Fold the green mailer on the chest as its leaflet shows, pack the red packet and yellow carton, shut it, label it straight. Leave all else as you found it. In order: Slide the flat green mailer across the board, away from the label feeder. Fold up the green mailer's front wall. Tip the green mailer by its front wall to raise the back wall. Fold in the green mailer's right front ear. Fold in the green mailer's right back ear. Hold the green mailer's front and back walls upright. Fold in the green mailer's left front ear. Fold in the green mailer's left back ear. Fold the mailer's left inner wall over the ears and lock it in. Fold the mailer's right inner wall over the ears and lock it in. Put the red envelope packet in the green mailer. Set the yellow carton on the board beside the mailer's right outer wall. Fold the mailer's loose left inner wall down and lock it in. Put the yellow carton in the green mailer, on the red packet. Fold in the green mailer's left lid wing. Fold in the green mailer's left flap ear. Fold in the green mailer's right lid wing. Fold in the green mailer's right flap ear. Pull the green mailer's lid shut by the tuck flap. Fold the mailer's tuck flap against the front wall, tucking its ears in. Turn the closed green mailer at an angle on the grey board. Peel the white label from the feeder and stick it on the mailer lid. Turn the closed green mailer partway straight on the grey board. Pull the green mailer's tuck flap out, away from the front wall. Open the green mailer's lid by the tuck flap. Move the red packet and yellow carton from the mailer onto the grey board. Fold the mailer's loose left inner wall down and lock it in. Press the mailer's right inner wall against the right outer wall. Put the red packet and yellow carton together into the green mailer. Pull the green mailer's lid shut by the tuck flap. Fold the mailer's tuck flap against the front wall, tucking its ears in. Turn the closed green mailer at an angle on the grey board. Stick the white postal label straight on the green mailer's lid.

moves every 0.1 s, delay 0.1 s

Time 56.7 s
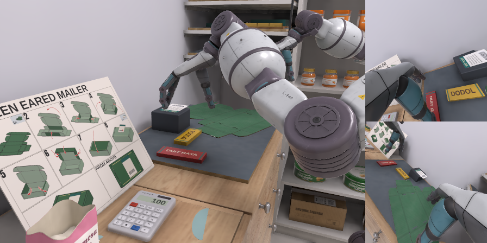C519 R597557566500600500400500510119t521486652i530630654m506630655e727543581 L506563484500600500600500490119t521513652i530370654m506370654e564551378

hold
Re497508496
Re492521489
Re487531484
Re484534482
Re482533482
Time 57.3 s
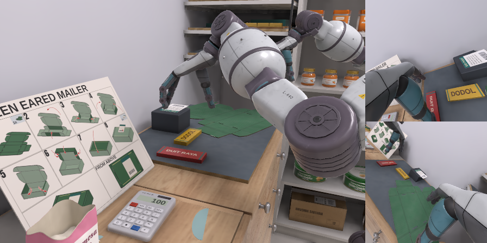C519 R597557566500600500400500510119t521486652i530630654m506630655e723554575 L507564484500600500600500490119t521513652i530370654m506370654e564551378

Re481532481
Re479531481
Re478530480
Re476529480
R500499501e475528480
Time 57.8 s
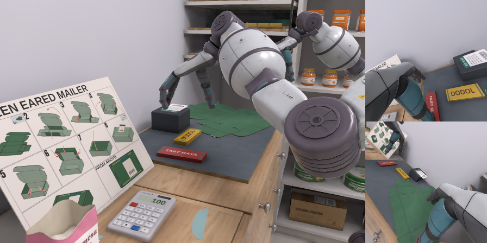C519 R597557566500600500400500510119t521486652i530630654m506630655e713570565 L506563484500600500600500490119t521513652i530370654m506370654e564551378

R500500500e477524482
Re485513489
hold
hold
hold
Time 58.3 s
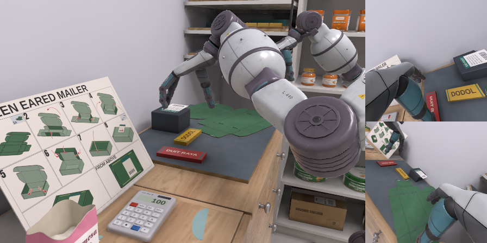C519 R597557566500600500400500510119t521486652i530630654m506630655e706576560 L507563484500600500600500490119t521513652i530370654m506370654e564551378

hold
hold
R499500500 L499500499
R498500499 L499500498 B500500499
R497500498500499500500 L499500496500499500500 B499500497
R495500497 L498500495 B499500495
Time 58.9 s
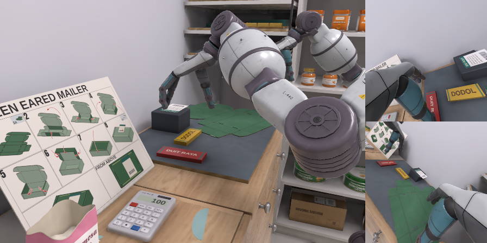C519 R596557566500600500400500510119t521486652i530630654m506630655e706576560 L506563484500600500600500490119t521513652i530370654m506370654e564551377

R494500497500499500500 L497500493500499500500 B499500494
R492500497500499500500 L497499491500499500500 B499500493
R491500496500498500500 L496500490500498500500 B499500491
R489500494500498500500 L495500488500498500500 B498501490
R488499494500497500500 L495500487500497500500 B498501488
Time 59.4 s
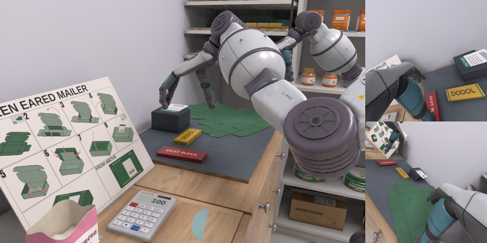C519 R596557566501600500400501510119t521486652i530630654m506630655e707575562 L506563484500600500600500490119t521513652i530370654m506370654e563551377

R487499493500497500500 L494500485500497500500 B498500487
R486499492500497501500 L494499484500497500500 B498500486
R483501492500497501500 L493500483500497500500 B497500485
R482500492500497500500 L493500481500497500500 B497501484
R482500490500497500500 L492500479500497500500e500498484 B497501482
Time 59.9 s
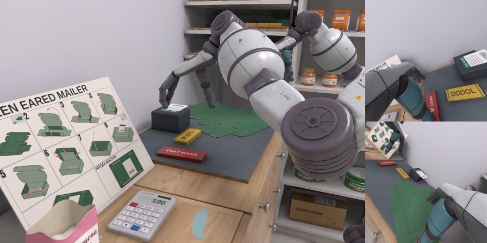C519 R596557566500600500400500509119t521486652i530630654m506630655e708574565 L506563484500600501600500491119t521513652i530370654m506370654e563552377

R481499489500496500500 L491500478500496500500e500497483 B497501481
R479500489500496500500 L490501477500496500500 B497500480
R478499490500496501500 L490500476500496500500 B496500480
R478501489500496501500 L491500475500496500500 B496501479
R478500488500495500500 L491499473500495500500 B496501477
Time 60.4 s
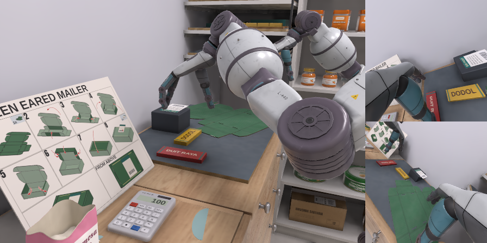C519 R596557566500600500400500510119t521486652i530630654m506630655e710572568 L506564484500600501600500491119t521513652i530370654m506370654e561551376

R476499486500495500500e476499509 L490499472500495500500 B496501476
R475500486500495500500 L488501472499495500500 B496501476
R474501487499495501500 L488501472499495500500 B496501476
R474500487500495501500 L488499471500495500500e501497478 B496501475
R474499486500495500500 L489500470500495500500e502497477 B496500475
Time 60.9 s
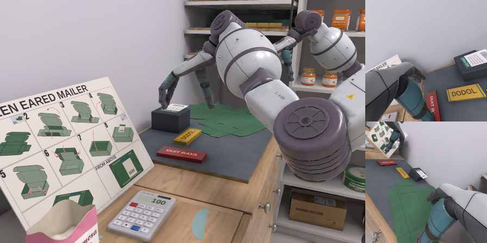C519 R596557566500600500400500509119t521486652i530630654m506630655e710571569 L506564484500600500600500491119t521513652i530370654m506370654e558551376

R474499486500495500500 L489499470500495500500e502497477 B496501474
R473499486500495501500 L489500470500495500500e503497478 B495501474
R473501486500495501500 L488501469500495500500 B495501473
R473500485500495500500 L488500468500494500500 B495500474
R473500486499495500500 L489499469500494500500 B496501473
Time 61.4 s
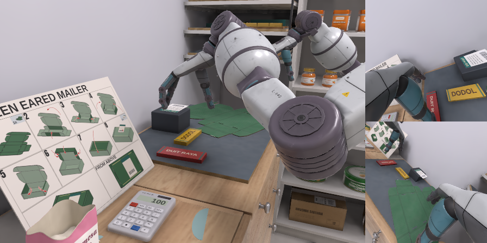C519 R596557566501600500400501510119t521486652i530630654m506630655e711571570 L506563483500600501600500491119t521513652i530370654m506370654e556550374

R472500486499494501500 L488501470499495500500 B496501473
R472500486500494501500 L487500470500495500500 B496501473
R472500485500495500500 L487500469500495500500e502495476 B495501474
R473500486500495500500 L489500469500495500500e502495476 B495501474
R474499486500495501500 L489499470500495500500e502495477 B495501475
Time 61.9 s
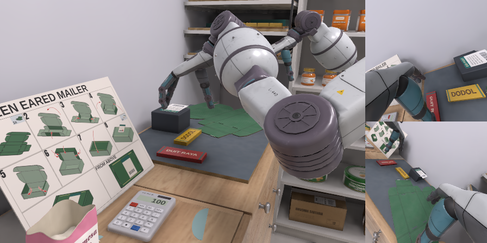C519 R596557566501600500400501509119t521486652i530630654m506630655e711571568 L506563483500600501600500491119t521513652i530370654m506370654e553549373

R474499486500495501500 L489500471500495500500e503496478 B496501475
R474500487500495500500 L489500472500495500500e503496478 B496501475
R475500488500495500500 L489500471500495500500e503495478 B496500475
R476500488500495500500 L489500472500495500500 B496500476
R477500487500496501500 L490499474500495500500 B496501478
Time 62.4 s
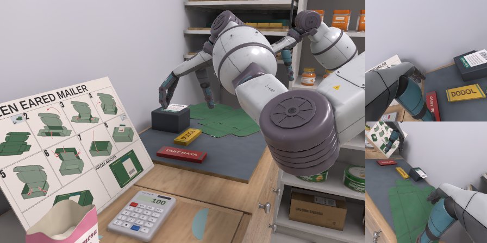C519 R596557566501600500400501509119t521486652i530630654m506630655e711571565 L506563484500600501600500491119t521513652i530370654m506370654e551547372

R478500488500496501500 L491500475499496500500 B496501478
R477500488500496500500 L491501475499496500500 B496501479
R479499489500496500500 L490499476500496500500 B497501480
R480500490500496500500 L491500478500496500500 B497501481
R481500490500496500500 L492501479500496500500 B497500481
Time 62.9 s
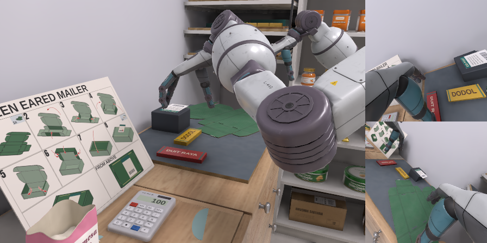C519 R596557566501600500400501509119t521486652i530630654m506630655e710571562 L506563483500600500600500491119t521513652i530370654m506370654e549545371

R482500491500496500500 L492500481500496500500 B497500483
R484500492500497501500 L493500482500497500500e501493484 B497500484
R485500492500497501500 L493499483500497500500e500492485 B498501485
R486500493 L494499484 B498501486
R487501494500498500500 L494500486500498500500 B498500488
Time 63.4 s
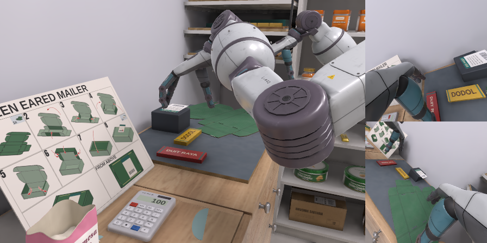C519 R596557566500600500400500510119t521486652i530630654m506630655e711570560 L506563484500600501600500491119t521513652i530370654m506370654e547542370

R488500494500498500500 L495501488500498500500 B498500490
R491499495500498500500 L496500490500498500500 B498500491
R493500496500498500500 L497500491500498500500 B498500492
R493500497 L497500492 B499500493
R494500497500499500500 L498500494500499500500 B499500494
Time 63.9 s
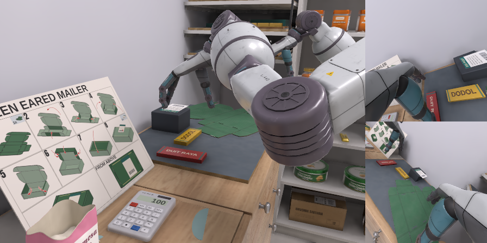C519 R596557566500600500400500509119t521486652i530630654m506630655e711570558 L506563484500600501600500491119t521513652i530370654m506370654e547541370

L497500496 B500500496
R498501499
R499500500
L500500499
L500500499
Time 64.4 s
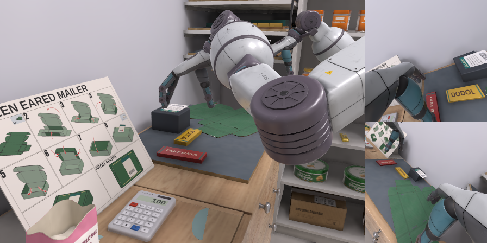C519 R596557566500600500400500510119t521486652i530630654m506630655e711570558 L506563484500600501600500490119t521513652i530370654m506370654e546540370

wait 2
Li500499500
Lt500505498i500493497m500497498
Lt497515493i500484491m500488493
Lt501524485i500476484m500481487
Lt501525482i500476479m500479485
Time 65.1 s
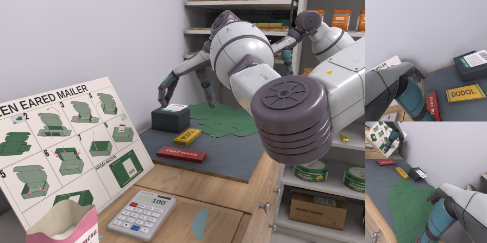C519 R596557566500600500400500510119t521486652i530630654m506630655e711570558 L506563484500600501600500490119t520523648i530361649m506363650e546540370

Lt498516486m500482485
Lt500507492m500488489
Li500497497
Lt501501497
Lt500501499
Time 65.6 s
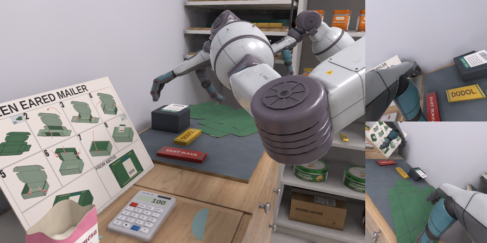C519 R596557566500600500400500510119t521486652i530630654m506630655e711570558 L506563484500600501600500490119t521544630i530340630m506340632e546540370

Rt500499500i500502499 Lt500501499
Rt500491496i500511495m500506497
Rt498482491i500521488m500516491
Rt500475484i500524482m500526482
Rt501478483i500520483m500524481
Rt498487487i500510489m500514486
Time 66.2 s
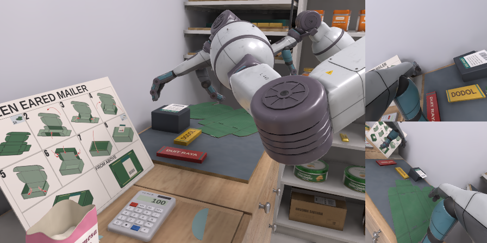C519 R596557566500600500400500510119t521465641i530651640m506651642e711570558 L506563484500600501600500490119t521545630i530340630m506340631e546540370

Rt500495494i500505494m500506493
Rt500498497i500502497
hold
hold
R495505505502505503500t500501500i500499501m500499501 L504502518501506501500t500499501i500501501m500501501
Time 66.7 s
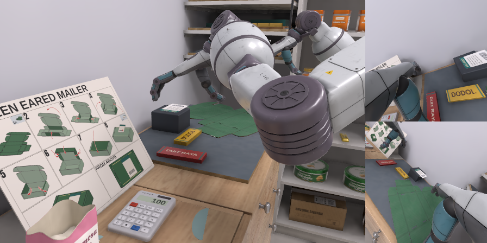C519 R596557566500600500400500510119t521455630i530660630m506660631e711570558 L506563484500600501600500490119t521545630i530340630m506340631e546540370

R491509510503510505500t500505504i500495505m500495505 L508504536502513502500t500495504i500504505m500504505
R488513512504513506500t500507508i500492508m500492508 L510505547502517503500t500492508i500508508m500508508
R488512513505513507500t500510509i500490509m500490509 L509503548503517504500t500489509i500510509m500510509
R488512512505513507500t501511508i500489509m500489509 L510504547503516503500t500489508i500511509m500511509
R488512512505513507500t500512508i500489509m500489509 L510504546503516503500t500489508i500511509m500511509e499505524
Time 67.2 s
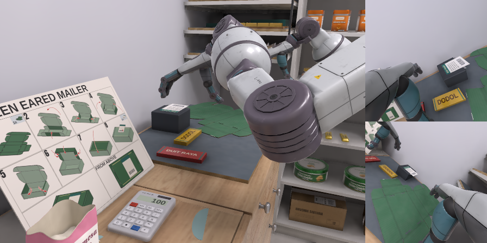C519 R590562572491599507405490529119t521466639i530649641m506649642e712575553 L510566505496600504594505465119t521534639i530351640m506351642e546545382

R488512512505513507500i500489508m500489508 L510504547504517503500i500511508m500511508e499504523
R488512512505513507500t500505503i500489507m500489507 L509505547504517503500t500495503i500512507m500511507e500504523
R488513512505513507500t500503501i500489507m500489507 L509505546504517503500t500497501i500512507m500511506e501506524
R487512512506513507500t500502501i500489506m500489505 L509504547504517504500t500497501i500511506m500511505e501505525
R488513511506513507500t500504503i500488504m500489503 L510504547504516504500t500496503i500510504m500511503e501504526
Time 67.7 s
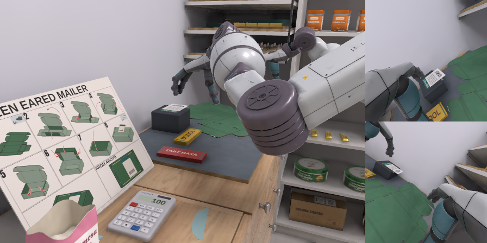C519 R583568579483597517416477549119t521477646i530633652m506632654e711581544 L515568529493599510579512440119t521524646i530368652m506368653e546547395

R488512511505513507500t500507504i500488502m500489501 L510504546503516503500t500493504i500511502m500511501
R487512512505513507500t500509505i500490501m500489501 L509503546503517503500t500492505i500509501m500510500
R487513512505513507500t500510504i500491500m500489500 L509505547504517503500t500491504i500509500m500510500
R487513512506513507500t500510503i500491500m500489500 L509505547504517503500t500490503i500509500m500510500
R487512512506513507500t500511502i500490500m500489500 L509505544504516503500t500489502i500510500m500511500
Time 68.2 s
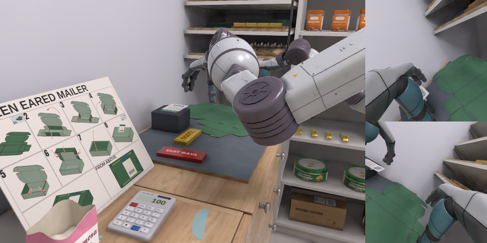C519 R577574586477593528432464564105t521489652i530614655m506615655e706587533 L520570553492598516558518420107t521512652i530385655m506385654e546548410

R488511514504510505500t500509501i500490500m500489500 L504507531503512502500t500490501i500510500m500511500
R489510516503507504500t500509500i500489500m500489500 L501513517502508501500t500490500i500510500m500511500
R490509519503505503500t500509500i500489500m500489500 L498515509502506501500t500490500i500511500m500511500
R490510519502505502500t500510500i500489500m500489500 L498515508502505501500t500490500i500511500m500511500
R490509519502504502500t500511500i500489500m500489500 L498515508502505501500t500490500i500511500m500511500
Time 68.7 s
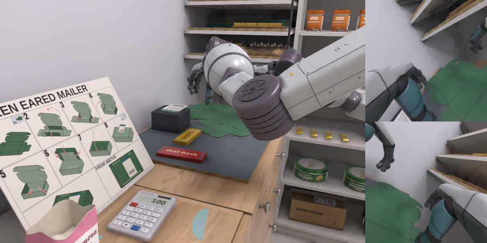C519 R571580595476590536444457571073t521504653i530598655m506597655e701589528 L520576563492598520544522413074t521496653i530401655m506402654e547548416

R490509518502504502500t500511500i500489500m500489500e492498502 L499516509501506501500t500489500i500511500m500511500e500500502
R490510519502504502500t500511500i500489500m500489500e496495510 L498516508501506501500t500489500i500511500m500511500e500499503
R490509520502504503500t500511500i500494500m500494500e498491516 L498514509501505501500t500488500i500505500m500505500e500500503
R490509520502505503500t500512500i500495500m500496500e496492512 L498515509502505501500t500488500i500505500m500505500
R491510518502505503500t500512500 L499516509501506501500t500489500i500504500m500503500
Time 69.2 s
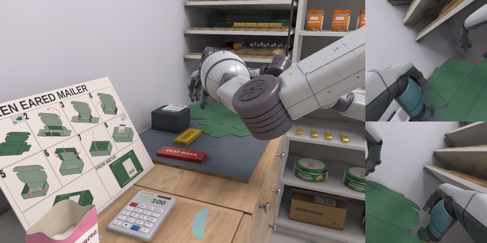C519 R566585604475588540451453573043t521521653i530584655m506584655e698586533 L519584567492597523535524410044t521479653i530414655m506415654e548548418

R490508518502504502500t500512500 L498515508501506501500t500489500
R490508517501503502500t500502499i500497499m500498499 L497513507501505501500t500498500i500503500
R493505511501502502500t501510498i500492498m500495499 L498510504t501489498i500509498m500505499
R498503505t500502500i500500499m500499500 Lt500499500i501500500m500501500
Rt500503501i500503501 Li500499500
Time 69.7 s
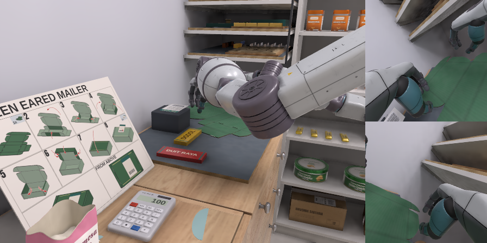C519 R562588611475587543456450575024t522534652i530578653m506580654e693585532 L519590570492597524529526408024t522466652i530423654m506420654e548549420

Rt500502500i500501500m500501500 Lt500493499i500502500m500501500
Rt500501500i500502501m500502500 Lt500499500i500498500m500498500
R500500500i500501500m500501500
R500507492e506499505 L497507500
R500519479e512502503 L492520499
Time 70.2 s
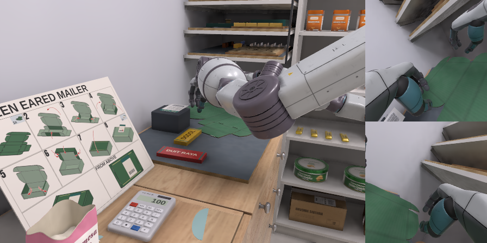C519 R562588610474586543456450575027t522534653i530582654m506582654e694585533 L518590570492597525529526408028t521466653i530418654m506418654e548549420

R500526476e511506496 L491527498
R499523485e505506492 L495523499
R499513496e501502496 L498512500
R500506500 L500506500
hold
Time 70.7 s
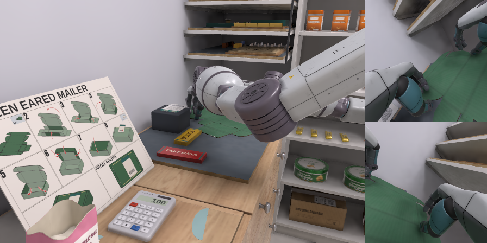C519 R562597604474586543456449575027t522535653i530582654m506582654e697586531 L516598570492597525529526408027t522465653i530418654m506417654e550551420

hold
Rt499498501 Lt500502501
R501500511t498497501 L502504501
R505497528 L506502501
R507498533 L508501502
R504502520 L507501502t501504501
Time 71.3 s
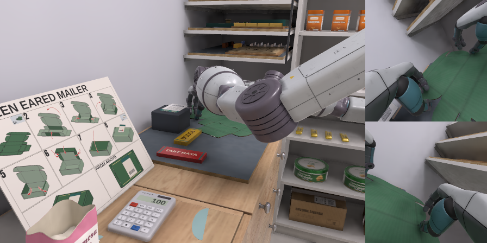C519 R564597610475586543456450575028t521534654i530582654m506582654e698584535 L517598570492597524529525408026t520464653i530418654m506417654e550551420

R499505501500500500500 L507502502t501504501
R496503491t501501500 L509502502t502503501
R495500489 L511502503t502503501
R496500490 L510502504t502503501
R500501492 L510502501t502503501
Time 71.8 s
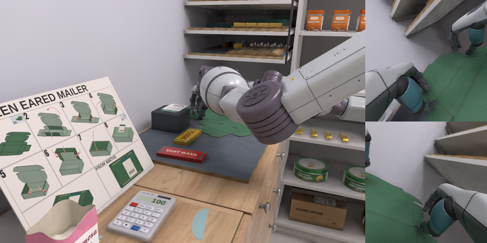C519 R563598610475586543456450575027t521535653i530582654m506582654e697585533 L522598571492597525529526408028t520466653i530418654m506417654e551553421

R508501492t500499500e509503498 L513503496t503503501
R515501490t500498500e516505498 L517503490
R519500486t500496500e520507495 L520502485
R519501481e520508491 L521503480
R519501478 L520503477
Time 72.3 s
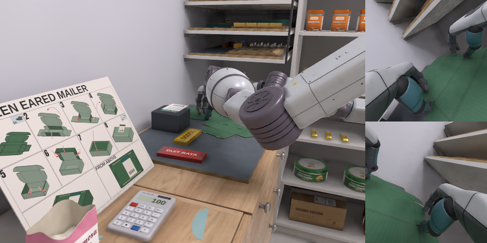C519 R569598604474586543456450575026t522536653i530582654m506582654e705588531 L529598567492597525529526408027t522465654i530418654m506417654e553556414

R514501481t500496500 L516503480
R507501490t500496501 L508503489
Lt500505500
hold
Rt499497501
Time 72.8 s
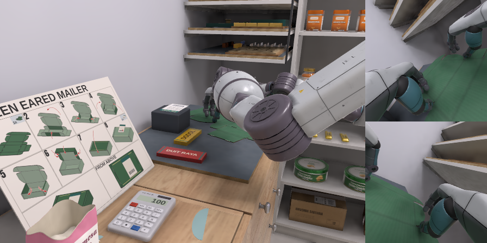C519 R574597598475586543456450575028t522534653i530582654m506582654e708590528 L534598561492597525529526408028t523466653i530418654m506417654e553557409

R501502495 L502503493
R504502484 L506502481t499504501
R505502475 L506502472
R503502471 L503502470t498505501
R499502474e501505488 L499502473
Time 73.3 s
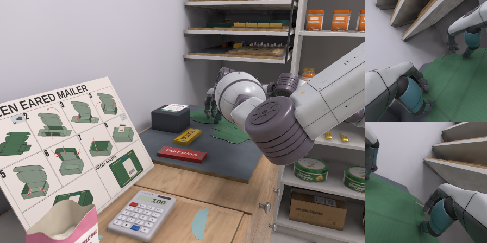C519 R575597592475586543456450575027t521535653i530582654m506582654e710592523 L536598554492597525529526408028t522466653i530418654m506417654e553558400

R496502477e498504490 L497503478
R496502486t501495500 L495503484
R499502496 L494502490
R501491505 L492491494t498503501
R503472508t501495501 L492472496e488483496
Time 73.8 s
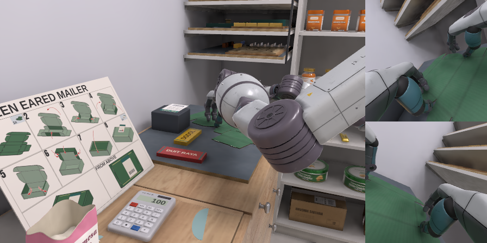C519 R575597584475587543456450575028t521534653i530582654m506582654e710593521 L534598546492597525529526408030t522468653i530418654m506417654e552556393

R502465507t500499501 L493465498t500499500
R502478503t500503500 L497478498t501497499
Lt501497499
L500501500
hold
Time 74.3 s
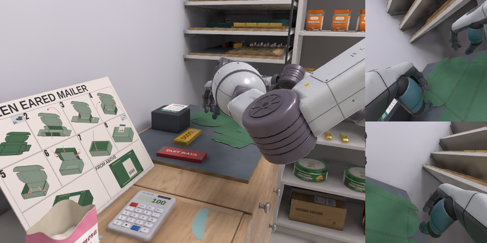C519 R576588586475587543456450575029t522533653i530582654m506582654e708592524 L532588544492597525529526408029t521467653i530418654m506417654e549551392

hold
hold
hold
L500501500
hold
hold
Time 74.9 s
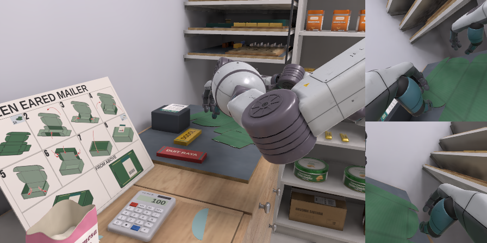C519 R576587586475586543456450575029t522533653i530582654m506582654e708592524 L532588545492597525529526408029t521467653i530418654m506417654e549551392

hold
R510502480502498503500t500499500i500502500m500502500e518506490 L494501510499500498500
R520505461504496506500e536511479 L487501520499501496500
R527508450504495508500e547514470 L484501525498501494500
R527507452505495509500e547510469 L483500524498500495500
R526507450505495509500e547508467 L483501525498500495500
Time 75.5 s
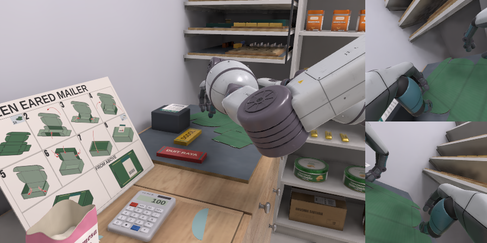C519 R583588572466582546457443570031t522532653i530584654m506584654e725596514 L527588552498597522529522407029t521467653i530418654m506417654e547549403

R525508450505495508500e546505466 L483502525498500495500
R525507451504495508500e545503466 L483502525498500495500
R526507451505495508500e545500465 L483501524499500495500
R527508451505495509500e545498464 L483502524499500495500
R526508450505495509500e544495464 L482501524498500495500
